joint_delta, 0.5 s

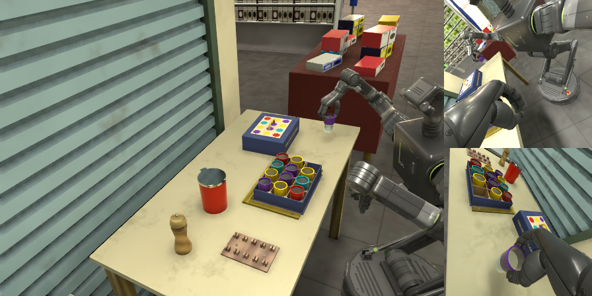R joints 130 105 -79 124 103 -93 8, 309 -422 164, -1 0 -100, 97 26 -1, 50, tips 15 12 124, 24 76 125, 6 77 126, -10 42 56, -22 42 50. L joints 119 61 -83 89 139 -108 -74, 401 296 193, 0 0 -100, 47 88 0, 10, tips 14 -35 124, 24 -60 125, 6 -59 125, -10 -40 66, -22 -39 60. Torso joints 193. Base. Camera 814 1123 970, 4 -85 -52, -100 1 -8

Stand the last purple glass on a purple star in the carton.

R450294486562427578757485t501512498i499494500m500494498r500500500l501500501 L499500500500500501499501t500500500i500500500r500500500l500500500
